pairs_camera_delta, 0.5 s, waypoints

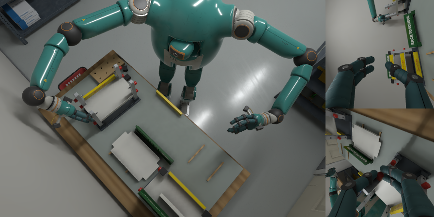R -321 44 945, 57 37 74, -77 -9 63, 7, tips 0 -13 145, 12 9 145, -12 13 147. L 297 79 927, -92 18 -33, -16 62 77, 24, tips 0 21 146, 12 -20 147, -12 -20 147. Base. Camera 1092, 1 -34 -94

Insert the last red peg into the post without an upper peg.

R: position x=+0 y=+0 z=+0 rotation rx=+0.1 ry=+0.0 rz=+0.0 grip=+2 thumb thumb_x=+0 thumb_y=-1 thumb_z=+0 index index_x=+0 index_y=+2 index_z=+0 middle middle_x=+0 middle_y=+2 middle_z=+0 | L: position x=+0 y=+0 z=+0 thumb thumb_x=+0 thumb_y=+0 thumb_z=+0 index index_x=+0 index_y=+0 index_z=+0 middle middle_x=+0 middle_y=+0 middle_z=+0
